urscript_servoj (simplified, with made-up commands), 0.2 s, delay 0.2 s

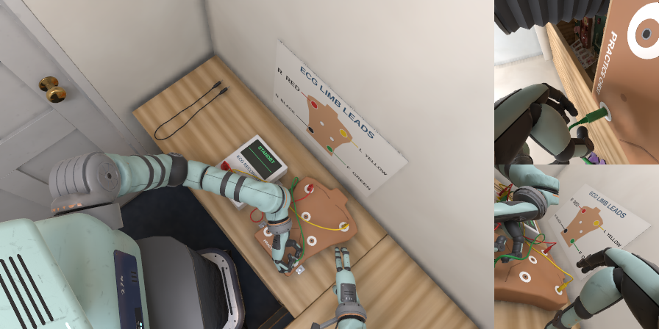R joints 84 45 -107 86 -142 -18 -124, 519 -25 143, 14 40 -91, 29 86 42, 81, tips 13 -10 103, 18 89 104, 3 90 105. L joints 22 22 -28 94 101 -74 -108, 432 17 77, 58 -56 -59, 70 72 0, 11, tips 14 -23 90, 15 -56 91, 6 -37 62. Torso joints 315. Base. Camera 317 -25 1056, 5 34 -94, 97 -23 -3
right: servoj([1.4656, 0.7878, -1.8722, 1.4940, -2.4723, -0.3090, -2.1688])
right: rq_move(0)
right: set_thumb([0.013, -0.010, 0.103])
right: set_index([0.018, 0.089, 0.104])
right: set_middle([0.003, 0.090, 0.105])
left: servoj([0.3799, 0.3798, -0.4857, 1.6457, 1.7572, -1.2963, -1.8771])
left: rq_move(221)
left: set_thumb([0.014, -0.023, 0.090])
left: set_index([0.015, -0.056, 0.091])
left: set_middle([0.006, -0.037, 0.062])
set_torso([0.315])
set_base([0.000, 0.000, 0.0000])

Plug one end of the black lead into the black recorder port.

left: servoj([0.3291, 0.4583, -0.4724, 1.7860, 1.7791, -1.3091, -1.8072])
left: rq_move(220)
left: set_thumb([0.014, -0.023, 0.091])
left: set_index([0.014, -0.056, 0.092])
set_base([0.000, 0.000, 0.0002])
